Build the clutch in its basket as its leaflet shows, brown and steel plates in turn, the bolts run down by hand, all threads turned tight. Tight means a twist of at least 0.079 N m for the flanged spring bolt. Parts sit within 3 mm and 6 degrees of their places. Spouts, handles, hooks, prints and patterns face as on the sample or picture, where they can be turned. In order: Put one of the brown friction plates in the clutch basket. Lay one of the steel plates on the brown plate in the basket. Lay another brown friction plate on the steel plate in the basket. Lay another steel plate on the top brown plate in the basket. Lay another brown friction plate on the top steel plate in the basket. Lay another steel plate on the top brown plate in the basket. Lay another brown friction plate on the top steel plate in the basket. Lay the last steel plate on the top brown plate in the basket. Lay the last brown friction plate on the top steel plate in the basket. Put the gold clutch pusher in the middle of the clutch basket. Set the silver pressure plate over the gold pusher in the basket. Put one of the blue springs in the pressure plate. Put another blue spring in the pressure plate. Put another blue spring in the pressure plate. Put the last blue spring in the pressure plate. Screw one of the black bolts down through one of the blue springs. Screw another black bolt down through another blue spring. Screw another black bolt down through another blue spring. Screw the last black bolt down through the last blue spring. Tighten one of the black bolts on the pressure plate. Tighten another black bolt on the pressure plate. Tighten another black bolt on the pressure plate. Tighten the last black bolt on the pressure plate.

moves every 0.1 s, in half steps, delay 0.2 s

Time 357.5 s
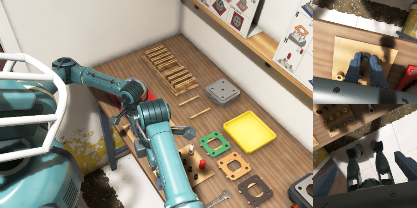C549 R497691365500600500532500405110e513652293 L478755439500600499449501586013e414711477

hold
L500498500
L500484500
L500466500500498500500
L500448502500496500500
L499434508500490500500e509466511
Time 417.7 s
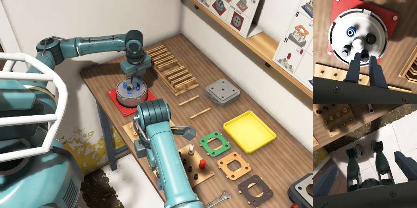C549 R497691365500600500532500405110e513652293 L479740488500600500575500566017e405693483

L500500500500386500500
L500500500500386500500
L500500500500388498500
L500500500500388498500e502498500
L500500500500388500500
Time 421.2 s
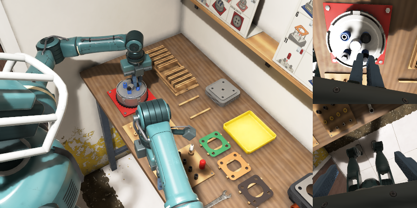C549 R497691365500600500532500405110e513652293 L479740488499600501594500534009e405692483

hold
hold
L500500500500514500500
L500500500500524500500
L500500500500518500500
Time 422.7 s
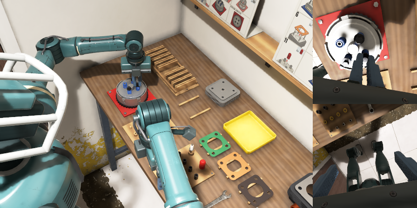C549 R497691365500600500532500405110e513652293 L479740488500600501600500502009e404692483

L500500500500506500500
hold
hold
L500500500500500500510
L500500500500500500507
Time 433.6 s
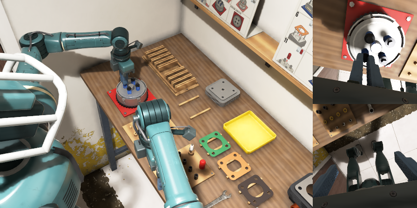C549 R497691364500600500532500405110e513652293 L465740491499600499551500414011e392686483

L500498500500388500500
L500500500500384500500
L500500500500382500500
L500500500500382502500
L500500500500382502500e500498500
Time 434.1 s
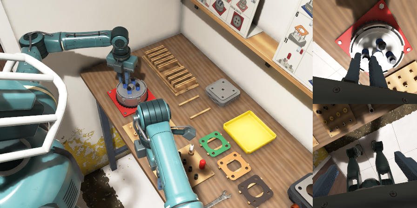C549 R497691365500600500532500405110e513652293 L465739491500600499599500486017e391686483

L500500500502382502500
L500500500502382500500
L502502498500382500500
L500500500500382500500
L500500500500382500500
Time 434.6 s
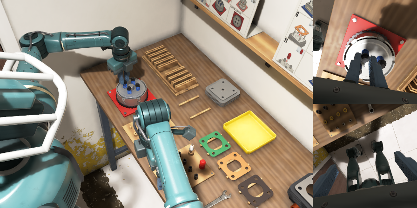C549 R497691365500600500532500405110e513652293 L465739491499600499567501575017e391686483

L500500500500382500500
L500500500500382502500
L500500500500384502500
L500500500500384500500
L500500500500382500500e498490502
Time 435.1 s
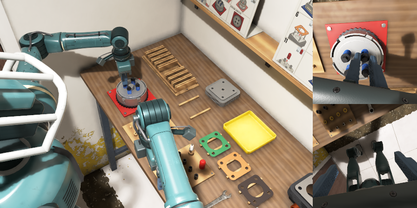C549 R497691365500600500532500405110e513652293 L466739491499600499464501593017e392687483

L500500500500382500500
L500498502500382500500
L500500500500382500500
L500500500500382500500
L500502500500382502500
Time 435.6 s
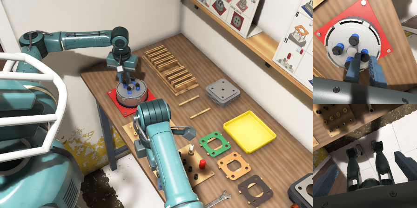C549 R497691365500600500532500405110e513652293 L465739491499600499401500512017e391686483

L500502500500382502500
L500500500502392500483
L500498500502432500500
L500498500500474500500
hold
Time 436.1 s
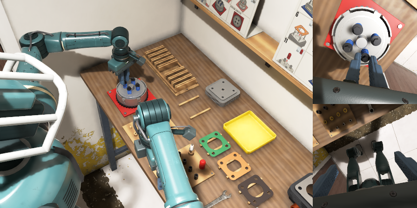C549 R497691365500600500532500405110e513652293 L465740491499600499442499419013e391686483

L500500500500508500500
L500500500500550500500
L500500500500592500500
L500500500500612500500
L500500500498618500500
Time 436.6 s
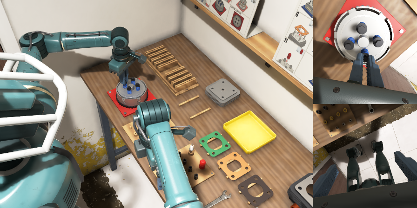C549 R497691365500600500532500405110e513652293 L465740491499600499439499421009e391686483

L500500500498618500500
L500500500498618500500
L500500500500618500500
L500500500500618498500
L498500500500618498500
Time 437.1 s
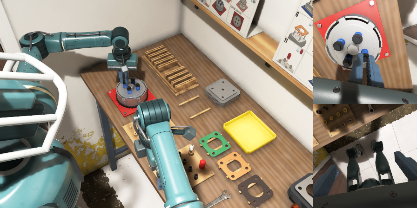C549 R497691365500600500532500405110e513652293 L466740491499600499403499526009e392687483

L498500500500618500500
L498500500500616502500
L498500500500616500500
L498500500500618500500
L498500500500618500500
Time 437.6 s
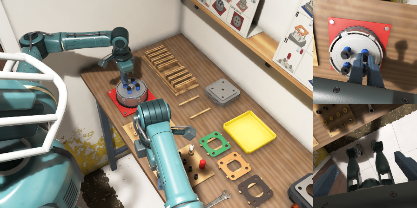C549 R497691365500600500532500405110e513652293 L466740491500600499478501598009e391686483

L498500502500618500500
L498500502500618500500
L498500502500618500500
L498500502500618500500
L498500502500618500500e500490502
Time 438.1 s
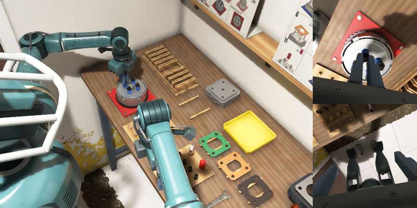C549 R497691364500600500532500405110e513652293 L466740491500600499577501564009e391687483

L500500502500616500500
L500500502500616500500
L500500502500618498500
L500500502500618498500
L500500502500610498500
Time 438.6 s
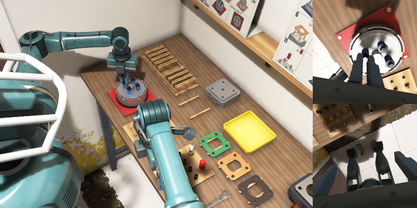C549 R497691364500600500532500405110e513652293 L465740491499600498596501472009e392686483

L500500502500570500500
hold
L500500502500504500500
hold
hold
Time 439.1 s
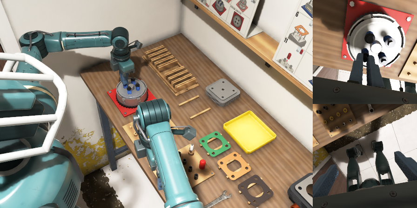C549 R497691364500600500532500405110e513652293 L465740491499600499552499414009e392686483

L500500502500498500510
L500500502500498500508
hold
hold
L502500498500492500500
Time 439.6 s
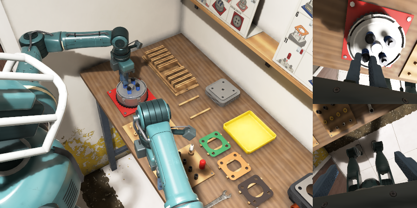C549 R497691365500600500532500405110e513652293 L465740491499600499552499414017e391686483

L502500498502452500500
L500500500502408500500
L498500500500388500500
L500500500500384500500
L500500500500382500500
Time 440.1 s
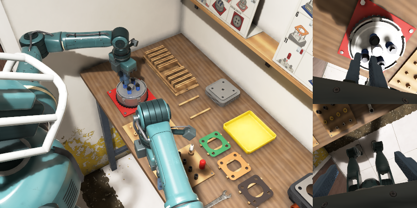C549 R497691365500600500532500405110e513652293 L466740491499600499578500437017e392686483

L500500500500382500500
L500500500500382502500
L500500500500382502500
L500500500500382500500
L500500500502382500500
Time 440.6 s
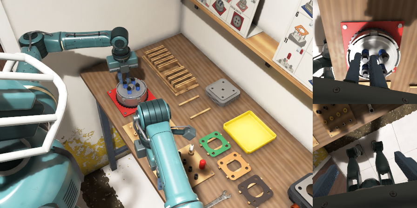C549 R497691365500600500532500405110e513652293 L465740491499600499592501540017e391686483

L500500500500382500500
L500500500500384500500
L500500500500382502500
L500500500500382502500
L500500500500382500500
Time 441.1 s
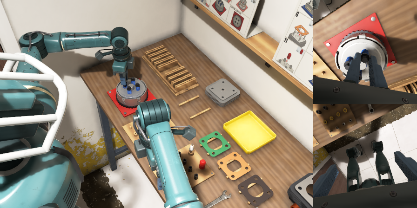C549 R497691365500600500532500405110e513652293 L465740491500600499507501600017e391686483

L500500500500382500500
L500500500500382500500
L500500500500382500500e498496500
L500500500500382500500
L500500500500384502500
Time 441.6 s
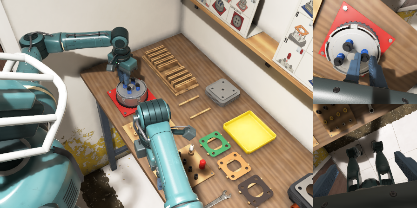C549 R497691365500600500532500405110e513652293 L465740491499600499415500552017e391687483

L500500500500384502500
L500500500500382500500
L500500500502382500500
L500500500502390500483
L500500500500430500500
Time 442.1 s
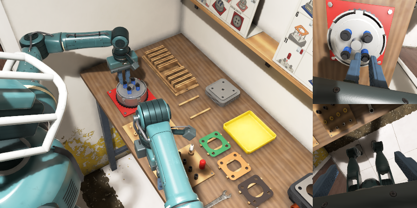C549 R497691365500600500532500405110e513652293 L465740491499600499414499449017e391687483

hold
L500500500500496500500
L500500500500508500500
L500500500500550500500
L500500500500592500500
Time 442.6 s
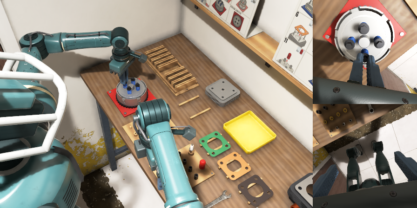C549 R497691365500600500532500405110e513652293 L465740491499600499451499413009e391687483

L500500500500612500500
L500500500500616500500e500492502
L500500500498618500500
L500500500498618500500
L500500500500618500500
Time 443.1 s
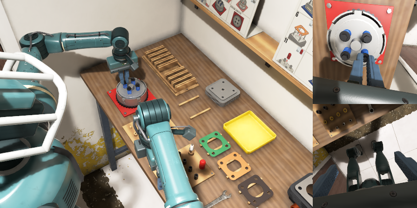C549 R497691365500600500532500405110e513652293 L466740491499600499404499472009e392686483

L500500500500618498500
L500500500500618500500
L498500500500618500500
L498500500500618500500
L498500500500618500500
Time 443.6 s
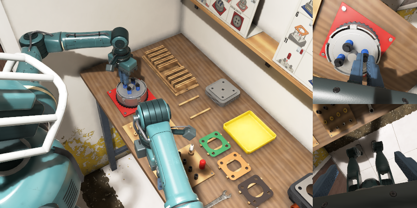C549 R497691365500600500532500405110e513652293 L466740491499600499439500579009e391686483

L498500500500618500500
L498500500500618500500
L498500500500618500500
L498500502500618500500
L498500502500616500500
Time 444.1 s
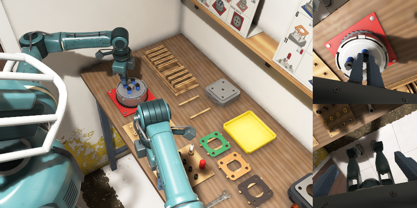C549 R497691365500600500532500405110e513652293 L466740491500600499543501591009e391686483

L500500502500616500500
L500500502500618500500
L500500502500618500500
L500500502500618500500
L500500502500618500500
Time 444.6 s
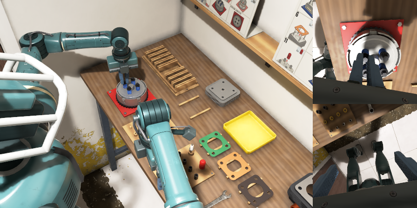C549 R497691364500600500532500405110e513652293 L466740491500600499599501515009e391686483

L500500502500618500500
L500500502500610500500
L500500502500568500500
L500500502500524500500
hold
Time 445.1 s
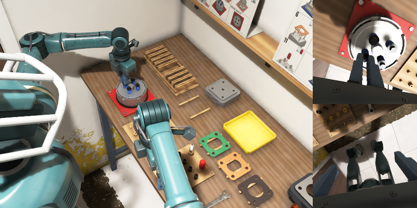C549 R497691364500600500532500405110e513652293 L465740491499600499555500417009e392687483

hold
L500500502500500500510
L500500502500500500508
hold
hold
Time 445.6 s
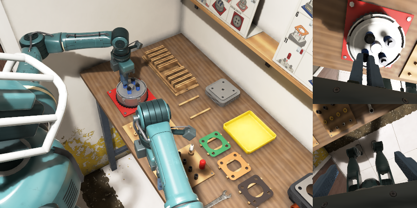C549 R497691364500600500532500405110e513652293 L465740491499600499551500414009e392687483

L500498498500490500500
L500498498500450500500
L500500500500408500500e498490502
L500502500500388500500
L500500500500384500500
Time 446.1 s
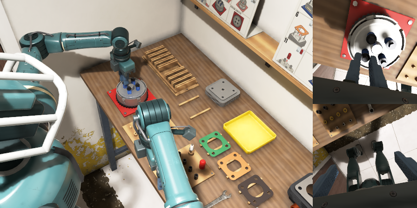C549 R497691365500600500532500405110e513652293 L465740491499600499571500429017e392686483

L500500500500382500500
L500500500500382500500
L500500500500382502500
L500500500500382502500
L500500500502382500500
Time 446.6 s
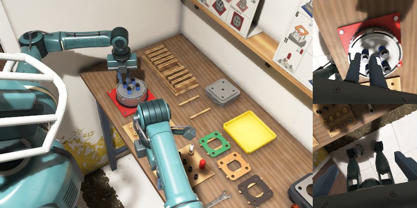C549 R497691365500600500532500405110e513652293 L465740491500600499596501529017e391686483

L500500500502382500500
L500500500500382500500
L500500500500382500500
L500500500500382500500
L500500500500382502500
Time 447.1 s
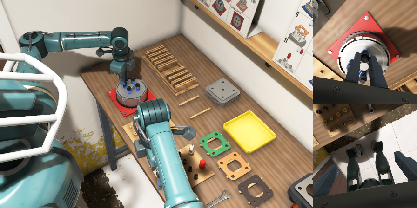C549 R497691365500600500532500405110e513652293 L465740491500600499529501596017e391686483

L500500500500384502500
L500500500500384500500
L500500500500382500500
L500500500500382500500
L500500500500382500500
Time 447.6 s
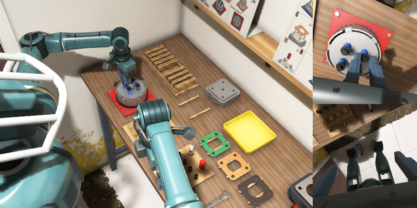C549 R497691365500600500532500405110e513652293 L465740491499600499421500562017e392686483

L500500500500382500500
L500500500500382500500
L500500500502382500500
L500500500502382502500
L500500500500390500483
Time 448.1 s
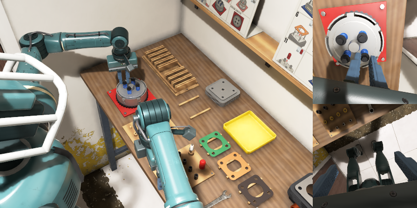C549 R497691365500600500532500405110e513652293 L465740491499600499405499468017e391687483

L500500500500432500500
L500500500500476500500
L502500500500496500500
L500500500500508500500
L500500500500548500500e500490502
